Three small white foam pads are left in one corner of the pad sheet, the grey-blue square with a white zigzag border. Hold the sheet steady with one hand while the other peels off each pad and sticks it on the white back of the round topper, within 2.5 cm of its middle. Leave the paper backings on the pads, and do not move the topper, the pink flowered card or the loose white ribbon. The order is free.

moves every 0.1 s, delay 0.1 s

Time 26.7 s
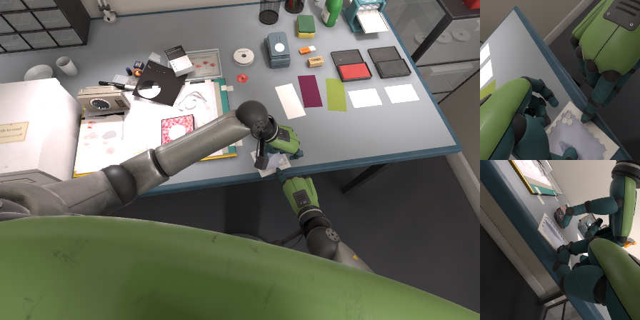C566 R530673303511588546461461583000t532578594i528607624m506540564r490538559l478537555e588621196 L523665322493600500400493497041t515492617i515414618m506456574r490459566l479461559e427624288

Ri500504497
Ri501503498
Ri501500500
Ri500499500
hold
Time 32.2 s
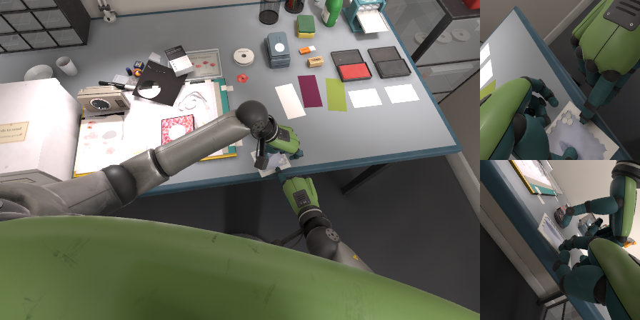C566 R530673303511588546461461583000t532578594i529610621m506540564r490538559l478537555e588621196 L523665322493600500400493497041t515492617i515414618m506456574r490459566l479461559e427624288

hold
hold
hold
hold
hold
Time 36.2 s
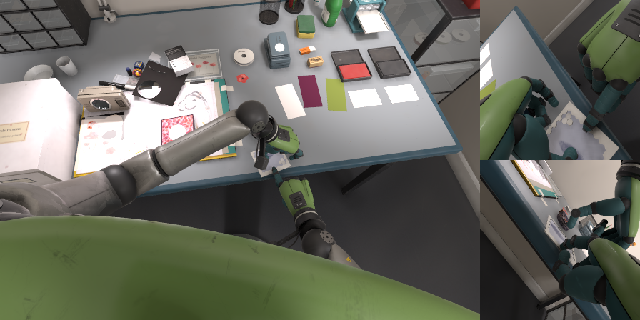C566 R528676303510587549461458582000t532578594i528613620m506540564r490538559l478537555e584622195 L523665322493600500400493497041t515492617i515414618m506456574r490459566l479461559e427624288

Ri502487504
hold
Ri502487504
hold
Ri502487504
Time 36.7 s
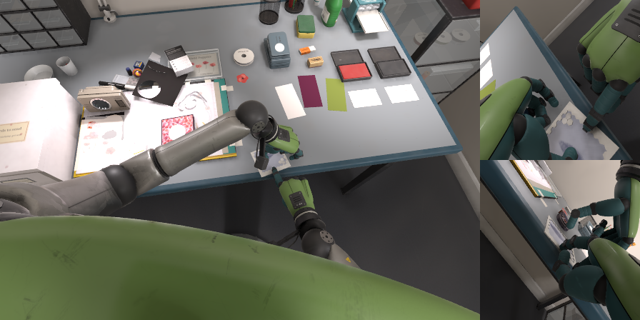C566 R528675303510587549461458582000t532578594i528612620m506540564r490538559l478537555e584622195 L523665322493600500400493497041t515492617i515414618m506456574r490459566l479461559e427624288

Ri502486505
hold
R501507499
Ri503486504
hold
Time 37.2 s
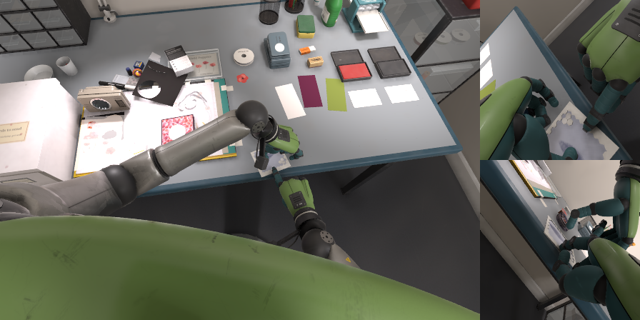C566 R528675303510587549462458582000t532578594i528611621m506540564r490538559l478537555e584622194 L523665322493600500400493497041t515492617i515414618m506456574r490459566l479461559e427624288

hold
Ri502485504
hold
hold
Ri502485504
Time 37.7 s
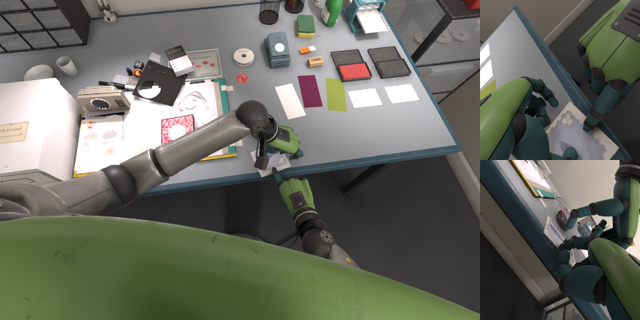C566 R528675303509587549462458582000t532578594i529611621m506540564r490538559l478537555e584622194 L523665322493600500400493497041t515492617i515414618m506456574r490459566l479461559e427624288

hold
hold
hold
Ri502484504
hold
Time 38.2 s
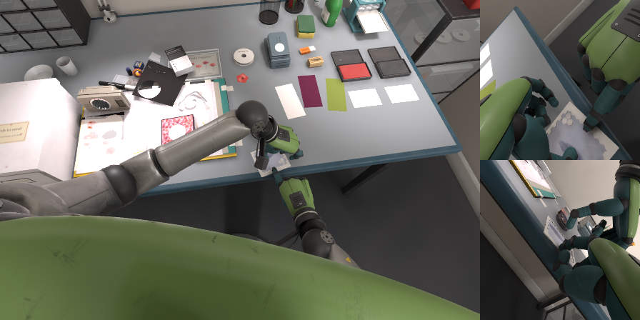C566 R528675303510587549462458582000t532578594i529611621m506540564r490538559l478537555e584623194 L523665322493600500400493497041t515492617i515414618m506456574r490459566l479461559e427624288

hold
hold
Ri501484505
hold
hold
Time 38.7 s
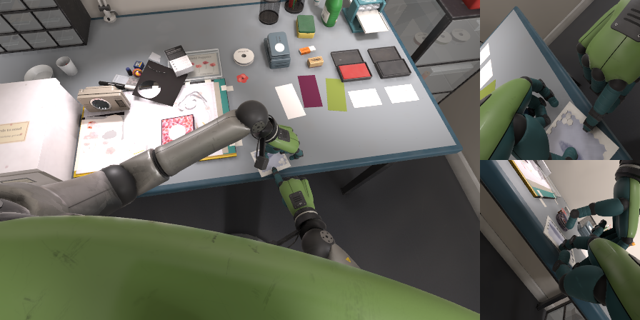C566 R528675303510587549462458582000t532578594i529611621m506540564r490538559l478537555e584623194 L523665322493600500400493497041t515492617i515414618m506456574r490459566l479461559e427624288

hold
R501507499
hold
hold
Ri501484504
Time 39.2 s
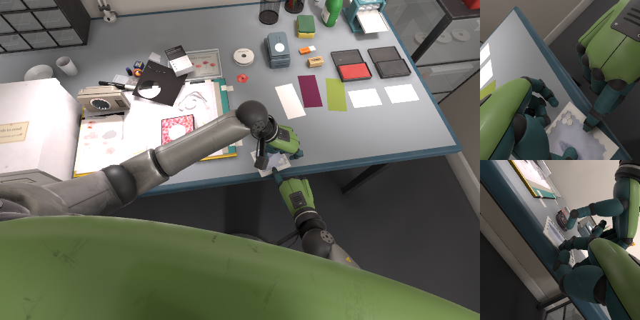C566 R528675303509587549462458582000t532578594i529610621m506540564r490538559l478537555e584622195 L523665322493600500400493497041t515492617i515414618m506456574r490459566l479461559e427624288

hold
hold
Ri501484504
hold
hold
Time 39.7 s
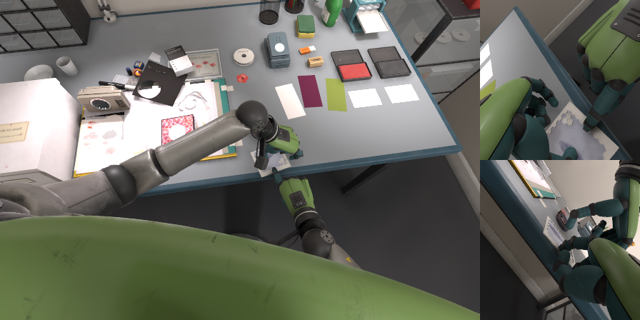C566 R528675303509587549462458582000t532578594i529610621m506540564r490538559l478537555e584623195 L523665322493600500400493497041t515492617i515414618m506456574r490459566l479461559e427624288

hold
hold
hold
hold
hold
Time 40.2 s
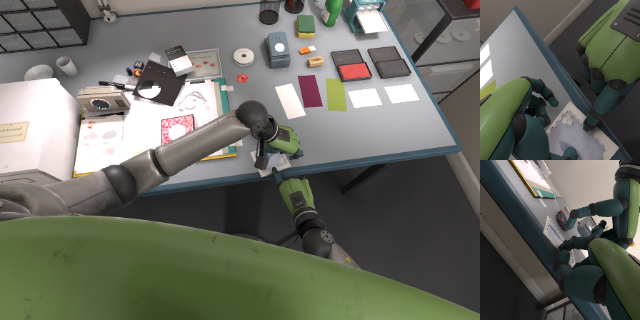C566 R528675303509587549462458582000t532578594i529610621m506540564r490538559l478537555e584623195 L523665322493600500400493497041t515492617i515414618m506456574r490459566l479461559e427624288

hold
Ri501485504
hold
hold
hold
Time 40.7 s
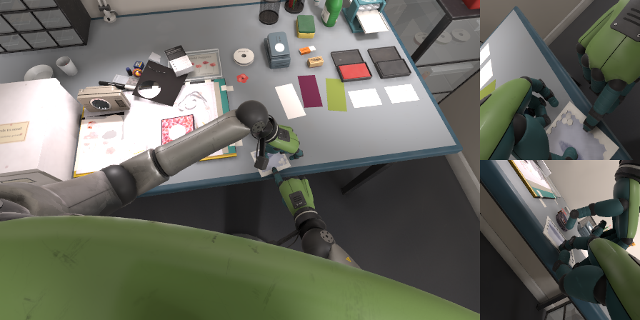C566 R528675303509587549462458582000t532578594i529610621m506540564r490538559l478537555e584623195 L523665322493600500400493497041t515492617i515414618m506456574r490459566l479461559e427624288

hold
hold
L500501500
L499502500
L498504500
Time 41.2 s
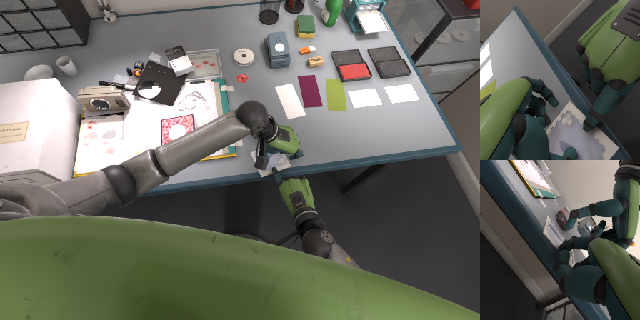C566 R528675303509587549462458582000t532578594i529610621m506540564r490538559l478537555e584623195 L523665322493600500400493497041t515492617i515414618m506456574r490459566l479461559e427624288

L498505500
L498504500
L499504500
L499505500
L500505500
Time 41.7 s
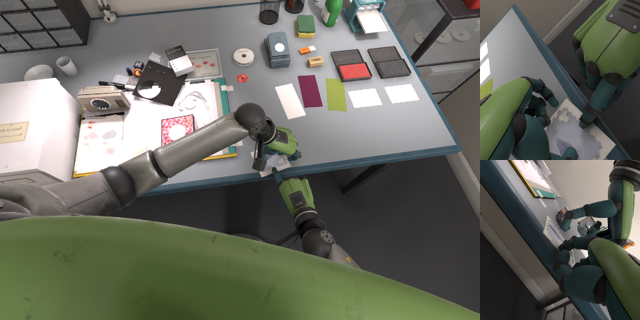C566 R528675303509587549462458582000t532578594i529610621m506540564r490538559l478537555e584623195 L522667322493600500400493497041t515492617i515414618m506456574r490459566l479461559e426624287

L500504500
L500503500
Ri501486503 L500503500
L500504500
L500503500
